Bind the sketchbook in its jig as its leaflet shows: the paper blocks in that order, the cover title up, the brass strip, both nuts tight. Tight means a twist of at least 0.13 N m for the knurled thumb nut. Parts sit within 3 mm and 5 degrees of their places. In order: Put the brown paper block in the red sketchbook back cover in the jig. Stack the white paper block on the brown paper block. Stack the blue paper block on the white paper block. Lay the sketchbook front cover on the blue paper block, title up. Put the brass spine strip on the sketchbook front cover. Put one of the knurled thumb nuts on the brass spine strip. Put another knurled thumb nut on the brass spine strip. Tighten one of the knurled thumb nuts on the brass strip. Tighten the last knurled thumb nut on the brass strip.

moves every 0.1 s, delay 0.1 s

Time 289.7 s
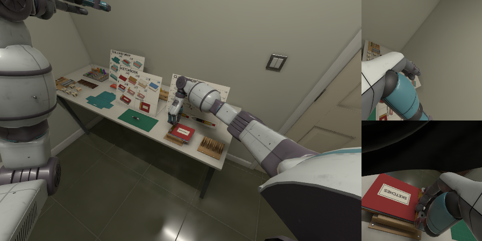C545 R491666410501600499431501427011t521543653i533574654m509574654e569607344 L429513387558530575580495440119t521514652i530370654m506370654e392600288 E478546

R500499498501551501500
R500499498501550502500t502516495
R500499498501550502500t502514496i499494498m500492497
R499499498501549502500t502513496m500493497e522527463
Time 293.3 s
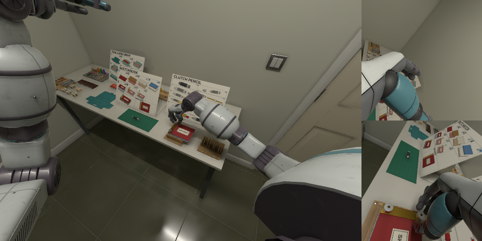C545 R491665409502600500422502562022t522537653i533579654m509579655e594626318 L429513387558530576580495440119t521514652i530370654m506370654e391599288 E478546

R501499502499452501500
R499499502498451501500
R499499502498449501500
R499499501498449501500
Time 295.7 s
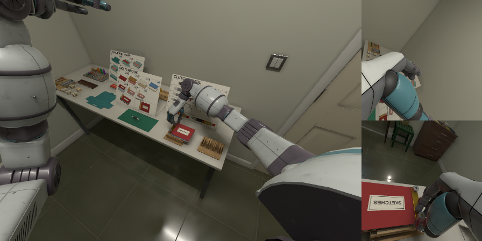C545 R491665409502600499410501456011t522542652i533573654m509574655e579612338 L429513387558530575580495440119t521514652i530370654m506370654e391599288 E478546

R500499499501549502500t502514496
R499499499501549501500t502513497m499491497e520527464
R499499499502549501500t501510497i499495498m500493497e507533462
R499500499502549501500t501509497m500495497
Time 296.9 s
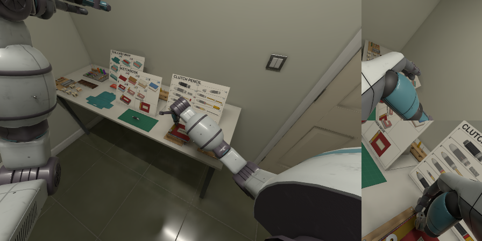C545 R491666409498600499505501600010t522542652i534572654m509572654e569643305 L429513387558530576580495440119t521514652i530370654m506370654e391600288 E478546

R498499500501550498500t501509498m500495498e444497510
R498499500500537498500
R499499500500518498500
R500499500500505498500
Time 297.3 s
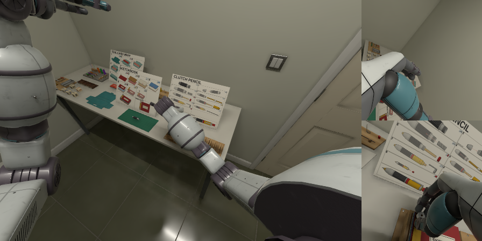C545 R491666409498600500564501577010t521542653i534572654m509572654e548644306 L429513387558530576580495440119t521514652i530370654m506370654e392599288 E478546

Rt501508498i499497499
Rt501504499i499498500m500497499
hold
Rt501503499
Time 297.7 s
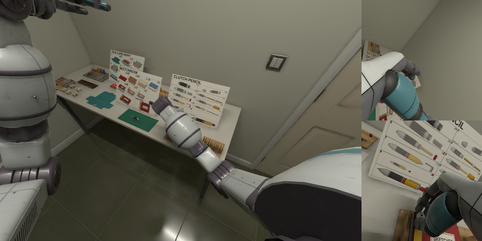C545 R490666410500600500567500574010t521542653i533572654m509572655e546644307 L429513387558530576580495440119t521514652i530370654m506370654e391599288 E478546

Rt501503499i500498499m500498499
R500500500500499500500t500501500i500499500m500499500
R500500500500498500500t500501500i500501500m500501500
R501499500500486500500t500501500
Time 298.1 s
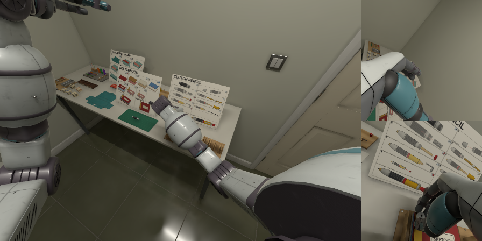C545 R491666410500600500567500574011t522541653i534572654m509573655e546644307 L429513387558530575580495440119t521514652i530370654m506370654e391599288 E478546

R501498499500468500500t500500499i500501500m500501500e542500499
R502498499500454500500t500499500i500501500m500501500
R502497500500449501500t500498500i500502500m500502500
R502498499499449501500t500495500i500504500m500504500
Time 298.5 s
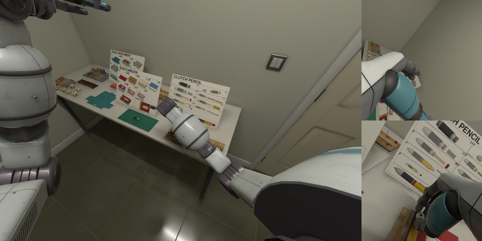C545 R491665409501600500535500594014t522540653i534575655m509574655e560644307 L429513388558530575580495440119t521514652i530370654m506370654e392600288 E478546

R502498500499449501500t500496500i500504500e561481510
R501499500499448502500t500499500
R502500501499448502500m500503500
R502499501499449503500t500501500
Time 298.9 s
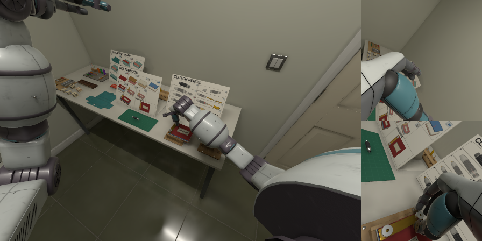C545 R491665409503600500465501594022t521536653i534579655m509578655e583636311 L429513387558530575580495440119t521514652i530370654m506370654e391600288 E478546

R502499501499451503500m500501499
R502500501498451502500
R501499502498451502500e499476527
R500498502498451502500
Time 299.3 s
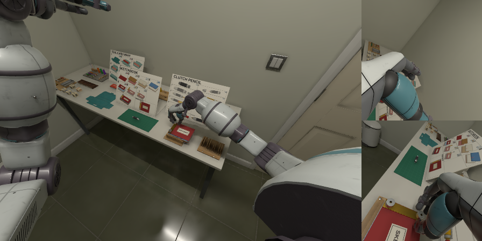C545 R491665409502600500413502550022t522537653i534579655m509579654e594624320 L429513387558530576580495440119t521514652i530370654m506370654e391600288 E478546

R499500501498450501500
R500500502499449501500
R500499502499449500500
R499499501498449500500
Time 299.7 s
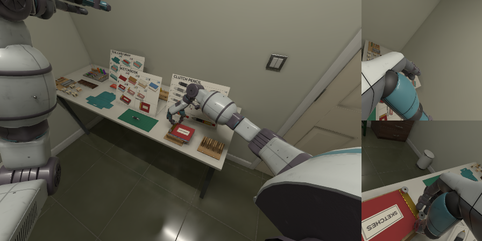C545 R492665409500600501403500474022t522537653i534579655m509579654e583614335 L429513387558530576580495440119t521514652i530370654m506370654e391599288 E478546

R498499501498449499500
R498500501499448499500
R499501501499448499500
R499501500499458499500
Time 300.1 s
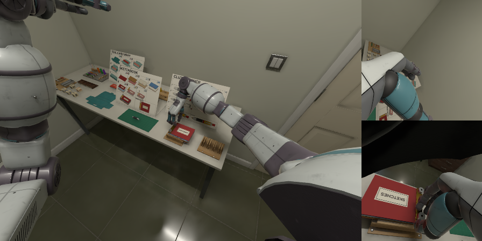C545 R491665410499600501444500417022t522537653i534579655m509579654e564604346 L429513387558531576580495440119t521514652i530370654m506370654e391599288 E478546

R499500500499477498500
R500499500500492498500
hold
hold
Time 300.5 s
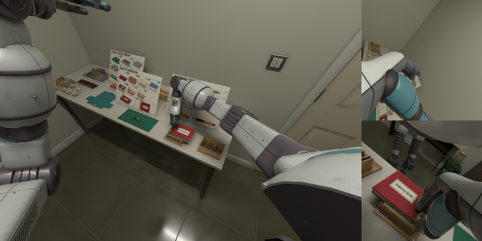C545 R491665410500600500470499405022t522537653i534579655m509579654e558601349 L429513387558530575580495440119t521514652i530370654m506370654e392599288 E478546

R500501500500501499500i500498499m500499500
R500501500500502500500t500504500i500494499m500496500
R500500500500503500500i500495500
R500500500500506500500m500496500
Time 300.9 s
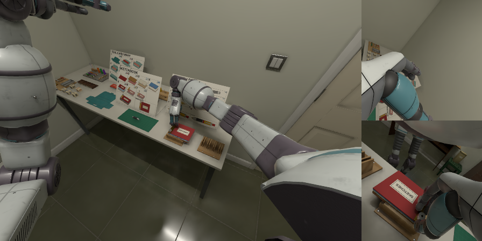C545 R491665410500600500469500405020t522538653i534577654m509578654e558601349 L429513387558530576580495440119t521514652i530370654m506370654e391599288 E478546

R500500500500521500500t500499500i500501500m500500501
R501500500500538500500t501509497i499497498m500496498
R502500499500548500500t502519494i499492497m499492496
R502500499501551501500t502524492i498489497m499489495
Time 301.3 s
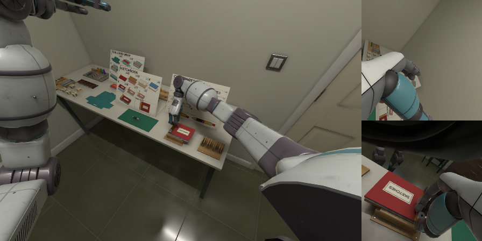C545 R491665410501600500444501417014t522541653i534574654m509575655e565605346 L429513387558530575580495440119t521514652i530370654m506370654e392599288 E478546

R501499499501551502500t503523491i498489496m499489495e550524468
R501499499501551502500t503522492i498490496
R500499499501551502500t503520493i498489496
R500500498501551502500t502519494m500490496
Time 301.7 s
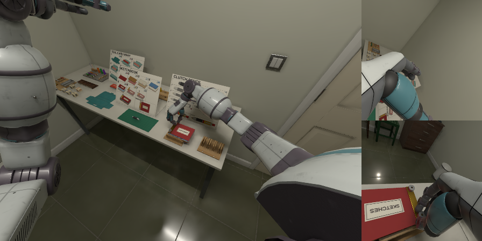C545 R491665410502600499402502481008t521545652i533573654m508574653e586617332 L429513387558530575580495440119t521514652i530370654m506370654e391600288 E478546

R499500498501550501500t502518494i498490497e520529462
R499499499501549501500t502515495i498492497m500492497e507534462
R499500499502549501500t502514495
R499500499502549500500t502512496i499494498m500494498
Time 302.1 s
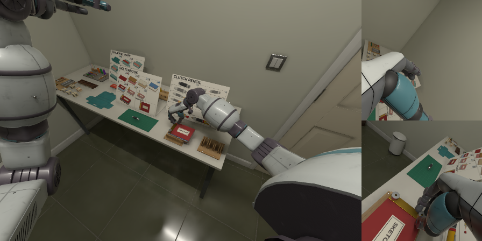C545 R491665409501600498412502548009t521544652i533573654m509574654e591628318 L429513387558530575580495440119t521514652i530370654m506370654e391600288 E478546

R499499499502549500500t502511497e478529472
R499499500501550500500t502511497
R499499500501551499500
R499500500501551498500t501510497
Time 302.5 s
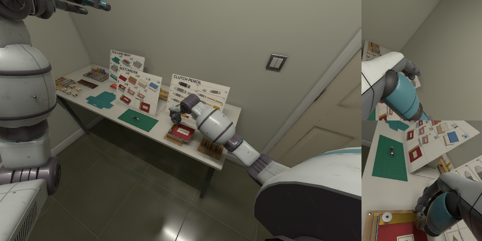C545 R491665409499600498455501589009t522544652i534573654m509574654e584637310 L429513387558530575580495440119t521514652i530370654m506370654e391599288 E478546

R499500500502551498500i499495498m500495498
R499500500501552498500t501509497
R499500500501552498500m500496498e439504503
R499499501500550497500e444496511
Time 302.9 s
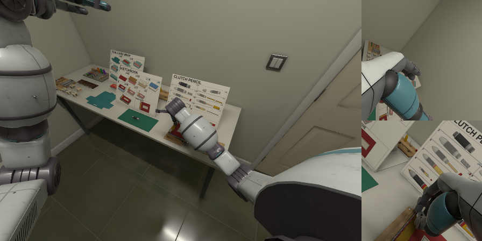C545 R491666409498600499524501597010t522543653i534573654m509574654e562645304 L429513387558530576580495440119t521514652i530370654m506370654e391599288 E478546

R499499501500535497500
R499499500500516498500t502512496i498495498m499495498
R500499500500504498500t502513496i498494499m499494498
Rt502514495i498493498m499493497
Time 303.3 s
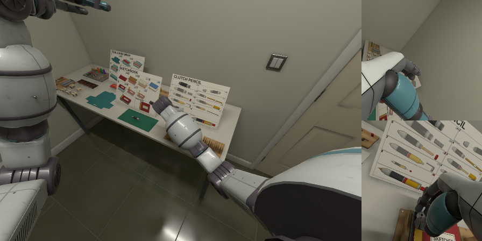C545 R491666409499600500567501574010t521543652i533573653m509574654e546644306 L429513387558530576580495440119t521514652i530370654m506370654e392599288 E478546

R501499500t502515496
Rt501509497i499495498m500496498
R501500500500499500500t500501500i500499500m500499500
R501500500500491500500t500499500i500501500m500501500
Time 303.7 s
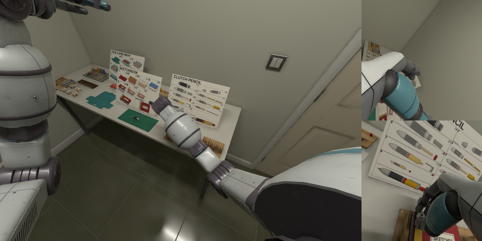C545 R491665409500600500567500574009t521543652i533573654m508574654e546644307 L429513387558530576580495440119t521514652i530370654m506370654e391599288 E478546

R501499500500473500500i500501500m500501500
R501498500500457500500t500500499i500502500m500502500e555499498
R502497499500450501500t500500499
R502497499500449501500t500498500i500503500m500503500
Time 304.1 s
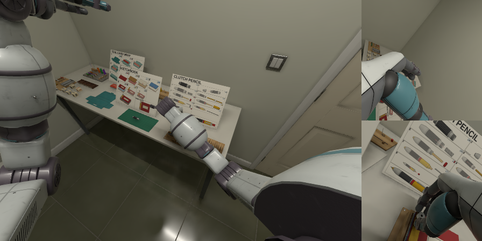C545 R491665410501600499540500592013t522541653i533574654m508575654e557644306 L429513387558530575580495440119t521514652i530370654m506370654e392600288 E478546

R501499500499448502500
R500500500499448502500e558477513
R501499500499449502500t500498500i500502500
R502499500499449502500t500498500m501501500
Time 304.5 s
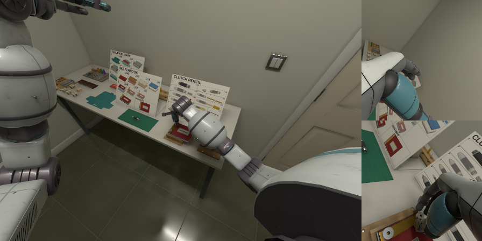C545 R491665409502600500470501595018t522540653i533577654m508578654e580638310 L429513388558530575580495440119t521514652i530370654m506370654e391600288 E478546

R501499501499450503500i500502500
R501499502498451503500t500498500
R500500501498451502500e503475527
R500499502498451502500t500499501
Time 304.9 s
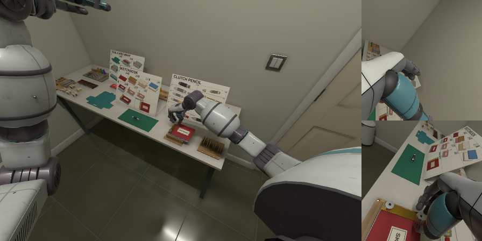C545 R491665409502600500416502554021t522538653i533579654m509579654e593625319 L429513387558530576580495440119t521514652i530370654m506370654e391600288 E478546

R500499501498450502500
R500499502498449501500
R499499501498449500500
R498499501498449500500
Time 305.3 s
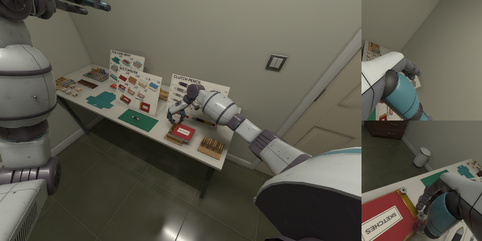C545 R492665409501600501401501488022t521537653i533579654m509579654e587617331 L429513387558530576580495440119t521514652i530370654m506370654e391599288 E478546

R498499501499449500500
R498500501499448500500
R498501500499448499500
R498501500499453498500
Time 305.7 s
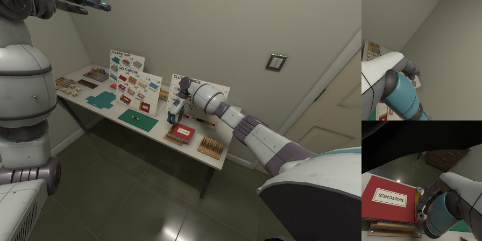C545 R492665410499600501432500426022t521537653i533579654m509579654e570608343 L429513387558531576580495440119t521514652i530370654m506370654e391599288 E478546

R499500500499471498500
R499499500499488498500
hold
hold
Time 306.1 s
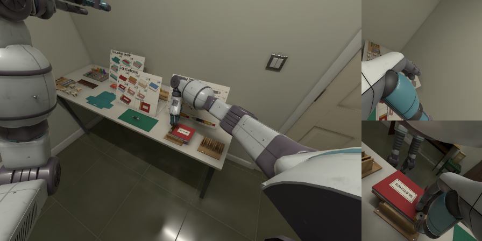C545 R492665410500600499470499405022t521537653i533579654m509579654e558601349 L429513387558530576580495440119t521514652i530370654m506370654e392600288 E478546

Rt500501500i500501501
R499501500500501500500t500505500i500498501m500497501
R499501500500502500500t500506500i500496500m500496500
R500500500500503500500i500494500m500495500
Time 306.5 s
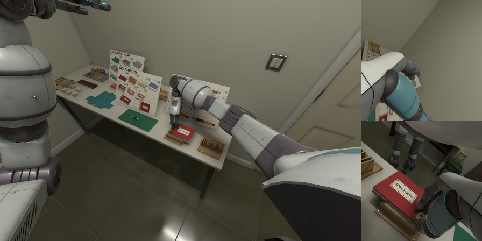C545 R491665410500600499470500405021t521538653i533580655m509579654e557601349 L429513387558530576580495440119t521514652i530370654m506370654e391600288 E478546

R501500500501506500500t500503499i500498499m500499499
R501500500501521500500t501508497i500497499m500498498
R501500500500538500500
R502500499500549501500t501510497i499496499m499497499
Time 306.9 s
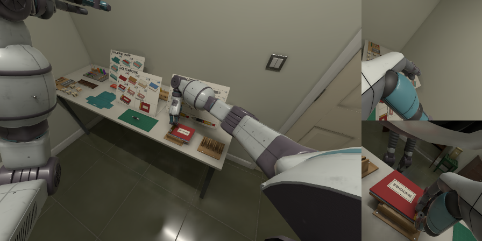C545 R492665410501600500451501413012t521542653i534575654m509575653e564605346 L429513387558530575580495440119t521514652i530370654m506370654e392600288 E478546

R501500499501551502500t502515495i499493497m499495498
R501499498501551502500t503519493i498490496m499493497
R500499499501551502500m500493497e546522467
R499499499501551502500t504519494i498490497m500493498
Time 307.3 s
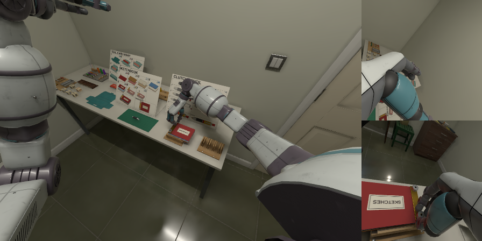C545 R491666410502600500410501456009t520544652i534575654m508573653e578613337 L429513387558530575580495440119t521514652i530370654m506370654e391600288 E478546

R499499499501551502500t505520493i498489496m500492497
R500500498501549501500
R500499498501547501500t504517494i498489497m500493497
R499499499501547501500t504516495i498490497m500494497e507523472
